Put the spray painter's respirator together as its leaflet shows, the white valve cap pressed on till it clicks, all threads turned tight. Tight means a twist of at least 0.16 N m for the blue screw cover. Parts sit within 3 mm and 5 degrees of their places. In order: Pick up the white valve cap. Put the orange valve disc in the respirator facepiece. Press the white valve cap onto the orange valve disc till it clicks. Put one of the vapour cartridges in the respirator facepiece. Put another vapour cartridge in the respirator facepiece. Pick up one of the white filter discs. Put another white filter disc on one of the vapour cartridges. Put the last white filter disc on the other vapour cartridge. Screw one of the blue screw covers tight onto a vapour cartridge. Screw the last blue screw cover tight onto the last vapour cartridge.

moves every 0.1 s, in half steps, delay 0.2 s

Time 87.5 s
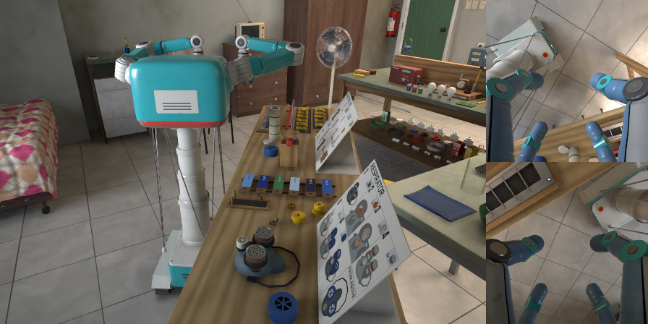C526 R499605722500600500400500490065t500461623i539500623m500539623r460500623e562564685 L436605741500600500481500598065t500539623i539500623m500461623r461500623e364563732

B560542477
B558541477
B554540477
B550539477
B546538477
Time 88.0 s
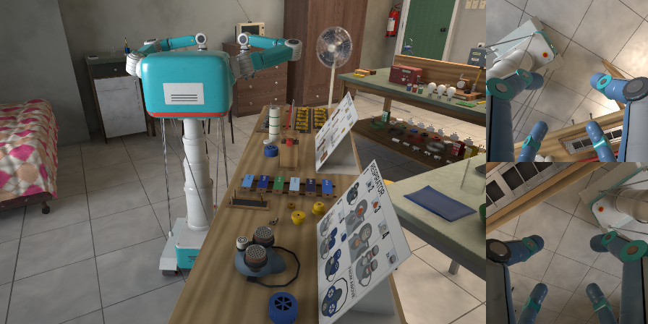C526 R502605753500600500400500490065t500461623i539500623m500539623r460500623e565564720 L438605772500600500481500598065t500539623i539500623m500461623r461500623e366563766

B542537477
B538537477
B533536477
B528536477
B523535477
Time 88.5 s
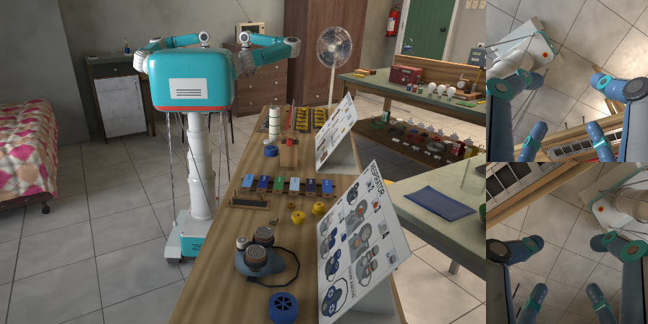C526 R504605780500600500400500490065t500461623i539500623m500539623r460500623e567564744 L440605799500600500481500598065t500539623i539500623m500461623r461500623e368563791

B518535477
B513535477
B508535477
hold
B499535475
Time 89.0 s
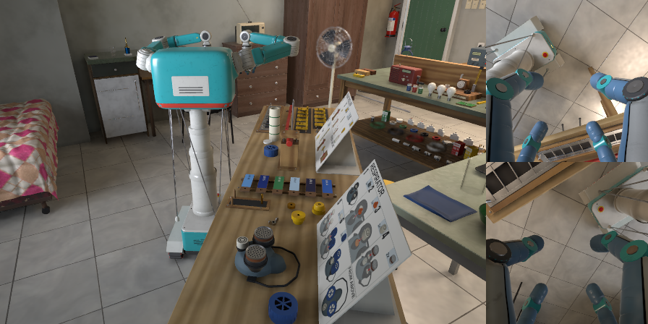C526 R504605790500600500400500490065t500461623i539500623m500539623r460500623e567564757 L440605810500600500481500598065t500539623i539500623m500461623r461500623e369563803

B498533487
B498532494
B498531486
B498531479
B498530475
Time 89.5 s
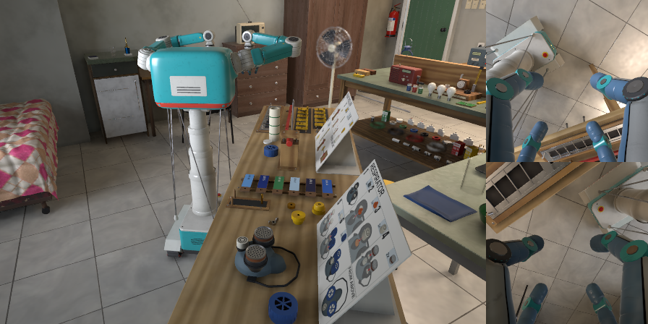C526 R508605786500600500400500497065t500461623i539500623m500539623r460500623e569564749 L446605809500600500488500599065t500539623i539500623m500461623r461500623e374563807

B497529471
L500498500 B498528466
B498526466
R500498498 B498525455
B498523454
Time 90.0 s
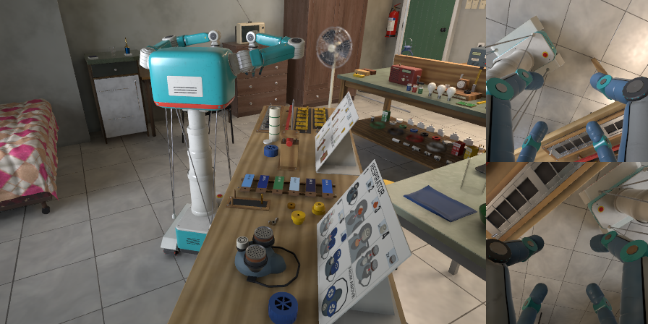C526 R515605776500600500400500508065t500461623i539500623m500539623r460500623e571564734 L455605806500600500499500600065t500539623i539500623m500461623r461500623e383563812

B499521452
L501500502 B499520444
B499519437
B500516439
B500513438
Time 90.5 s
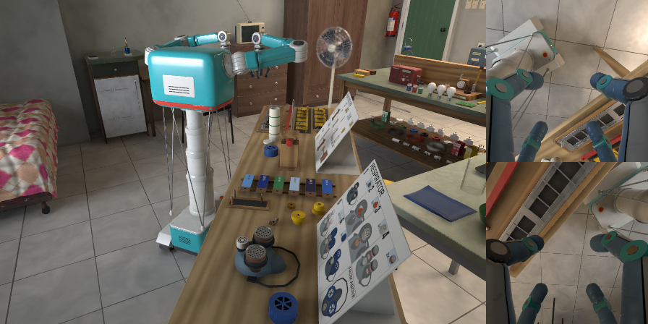C526 R524605756500600500404500529065t500461623i539500623m500539623r460500623e570564705 L472605798500600500520500598065t500539623i539500623m500461623r461500623e401563819

L501498502500502500500 B500512429
R502498496 B501510425
B502507427
B502504424
B503503419
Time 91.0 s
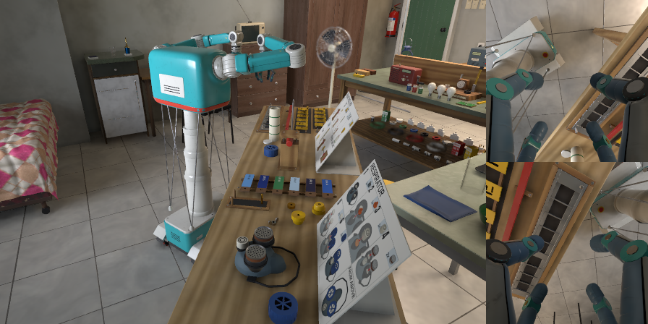C526 R530605730500600500414500552065t500461623i539500623m500539623r460500623e562564669 L490605783500600500544500590065t500539623i539500623m500461623r461500623e427563822

B503500418
B503497418
L500498500 B503495417
B503492416
B502489416
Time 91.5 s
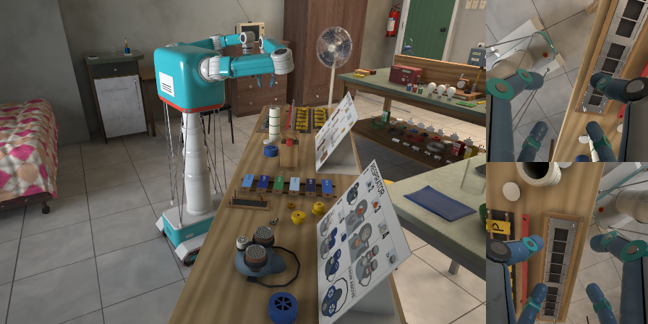C526 R529605700500600500434500575065t500461623i539500623m500539623r460500623e541564633 L507605763500600500569500572065t500539623i539500623m500461623r461500623e458563818

B502486418
B502483422
B501480425
R500498500 B500477424
B501474422
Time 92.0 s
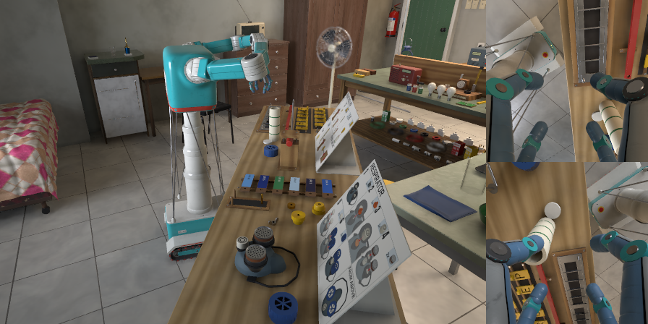C526 R519605670500600500462500592065t500461623i539500623m500539623r460500623e509563602 L519605737500600500589500546065t500539623i539500623m500461623r461500623e491563805

L498498498 B502471418
B504469421
B506466428
B506463438
B506460447
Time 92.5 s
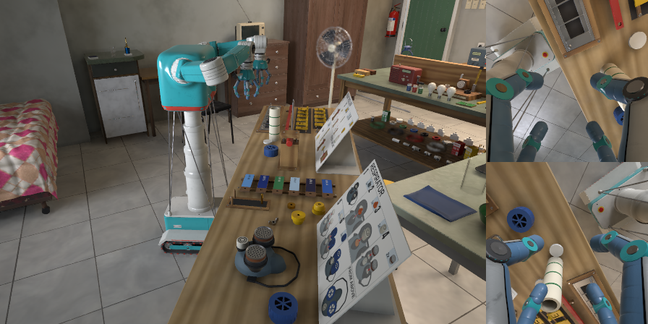C526 R500605644500600500494500600065t500461623i539500623m500539623r460500623e469564584 L521605707500600500599500515065t500539623i539500623m500461623r461500623e515563782

B505458448
B505456453
B504453456
B504451460
B503449464
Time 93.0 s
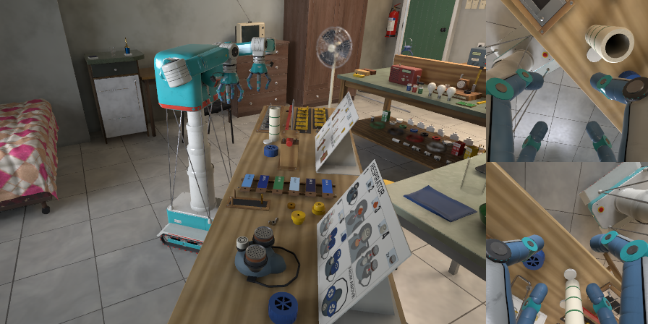C526 R481605629500600500521500598065t500461623i539500623m500539623r460500623e433564579 L519605684500600500599500487065t500539623i539500623m500461623r461500623e533563756

R500498500 B503447468
L501498502500498500500 B502445472
L500498500 B501443476
B501442477
B501440482
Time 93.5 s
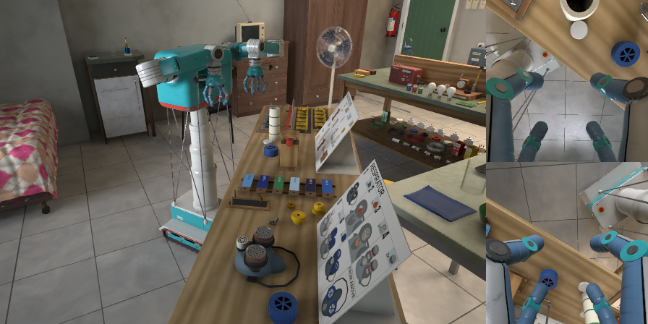C526 R466605620500600500539500592065t500461623i539500623m500539623r460500623e407564581 L514605667500600500595500469065t500539623i539500623m500461623r461500623e542563734

B500439489
B500437493
B499437490
R496496501 B499435499
L501498502 B498435503
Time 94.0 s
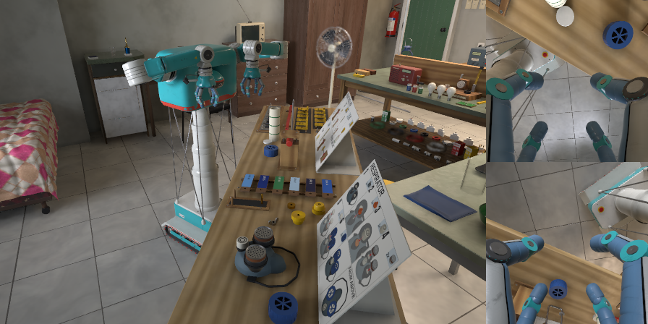C526 R455605617500600500551500586065t500461623i539500623m500539623r460500623e392564585 L509605657500600500590500457065t500539623i539500623m500461623r461500623e546563719

B498435501
hold
hold
hold
hold
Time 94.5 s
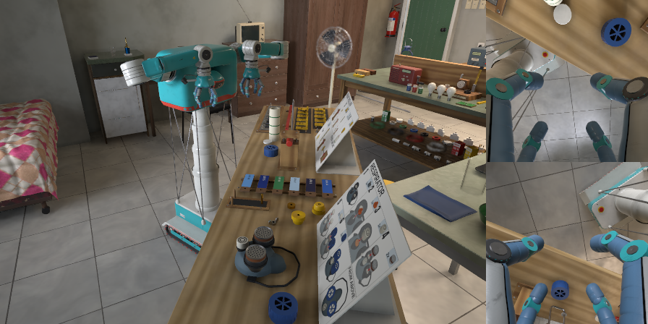C526 R455605616500600500551500586065t500461623i539500623m500539623r460500623e391563585 L509605656500600500590500457065t500539623i539500623m500461623r461500623e546563717

hold
hold
hold
hold
hold
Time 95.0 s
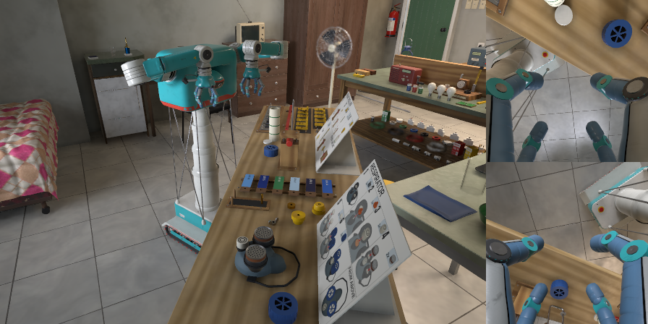C526 R456605616500600500551500586065t500461623i539500623m500539623r460500623e392563585 L509605656500600500590500457065t500539623i539500623m500461623r461500623e546563718

hold
L521504511500506500500t500499500i499500500m500501500r501500500 B500500500
L545512526500512500500
L563518537500518500500
R493498500500502500500 L576522538500520500500
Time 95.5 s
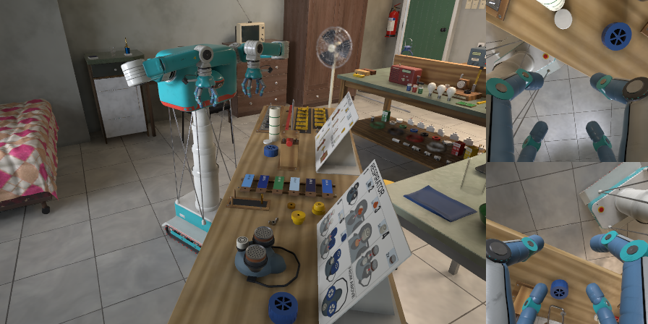C526 R457605616500600500550500587065t500461623i539500623m500539623r460500623e392564585 L513606659500600500590500456065t500539623i539500623m500461623r461500623e548564719

R490496503 L578520546499522498500
L584522553499522498500
R503498500500498500500 L590524551500522500500
R504498499 L590524547500522500500
L585524548500522500500
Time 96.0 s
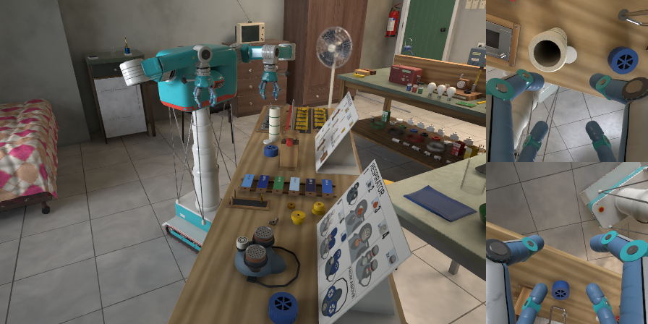C526 R455605616500600500552500585065t500461623i539500623m500539623r460500623e390563585 L534613670500600500578500437064t500539623i539500623m500461623r461500623e559568735

L585524551500522500500
L584530549499522498500
L579542543499522498500
L563562535500518500500
R498498501 L542580525500512500500
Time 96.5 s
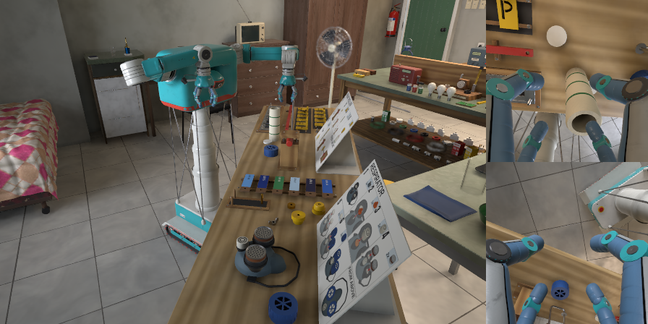C526 R455605616500600500552500586065t500461623i539500623m500539623r460500623e391563586 L556620682500600500564500423064t500539623i539500623m500461623r461500623e565573754

L523592513
L506598505
L498598501
L498590501
L498574501
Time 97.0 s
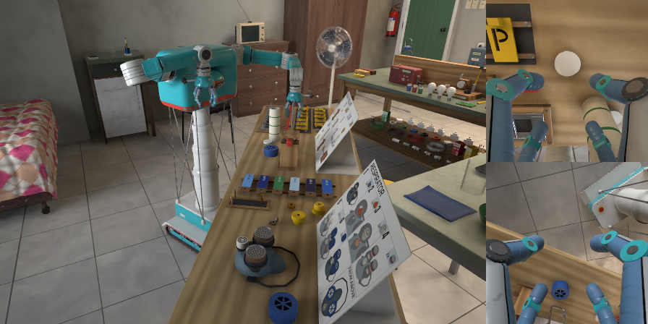C526 R455605616500600500552500586065t500461623i539500623m500539623r460500623e391564586 L567646688500600501557501418064t500538623i539500623m500461623r461500623e565584760

L497552500
L498526501
L498506501
hold
hold
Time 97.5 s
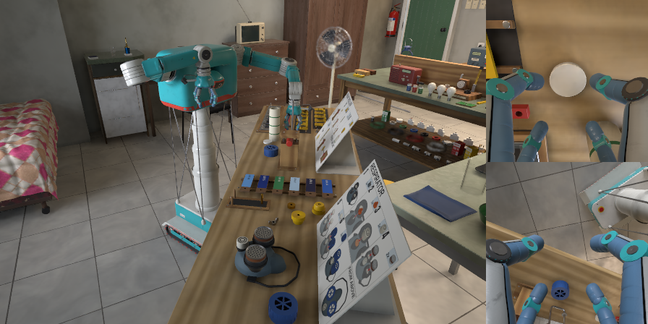C526 R455605616500600500552500586065t500461623i539500623m500539623r460500623e391564586 L567662688500600501557500418064t500538623i539500623m500461623r461500623e564593759

L502516499
L508536497
L506540498498500501500
L503532500
L500526500499500498500
L500520500
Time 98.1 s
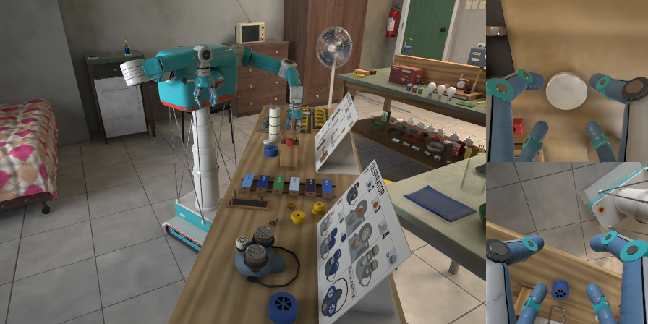C526 R455605616500600500552500586065t500461623i539500623m500539623r460500623e391564586 L568668687500600500557500418064t500538623i539500623m500461623r461500623e563597758

L498512501
hold
hold
Lt500496500i496500500m500504500r504500500
Lt500488500i489500500m500512500r512500500
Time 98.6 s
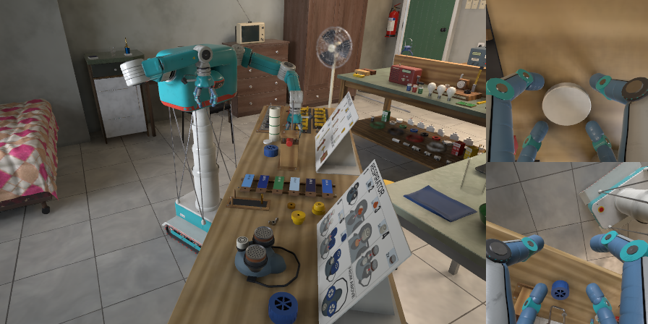C526 R455605616500600500552500586065t500461623i539500623m500539623r460500623e391564586 L568673687500600500557500418064t500538623i539500623m500461623r461500623e562599757

Li489500500
Lt500497499i494500499m500506499r506500499
Lt500493498i489500497m500511497r511500497
Lt500489496i484500495m500517494r516500494
Li484500495
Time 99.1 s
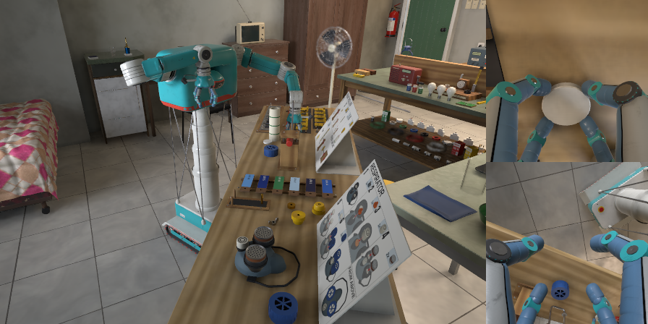C526 R455605616500600500552500586065t500461623i539500623m500539623r460500623e391564586 L568673687500600500556500417045t500529623i530500623m500470623r471500623e562599757

hold
hold
R514510515500498500500t500491501i509500501m500509501r492500500 L498470504
R533524530500496500500t500483501i518500501m500517501r483500500 L498442507
R549534543500494500500t500478500i524500500m500524500r476500500 L499418511
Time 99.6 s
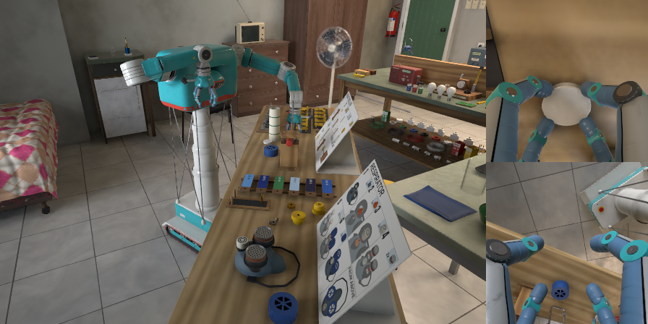C526 R455605616500600500552500586065t500461623i539500623m500539623r460500623e391564586 L568673687500600500557500418042t500528622i528500622m500472622r473500622e562599757

R558544551500494500500t500475499i522500500m500522500r478500500 L494404515
R563548558500494500500t500482499i518500499m500518499r482500499 L489398521
R564550559499492498500 L485398527
R567550560499492498500 L480402536
R567550560502492499500 L474406545
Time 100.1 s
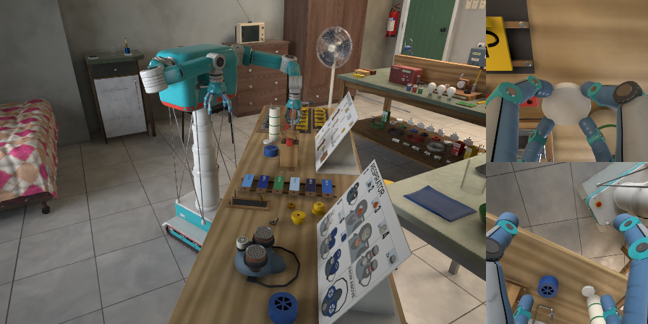C526 R467615626499600500548500588120t500433623i565500624m500566624r434500624e411572586 L567654690500600499557499418042t500528622i528500622m500472622r473500622e565588763

R567548560502492499500 L471412551
R564548559499492498500 L467416556503502500500
R565550558499492498500 L464416558
R567550560502494499500 L464418558
R565550561502494499500 L465420560
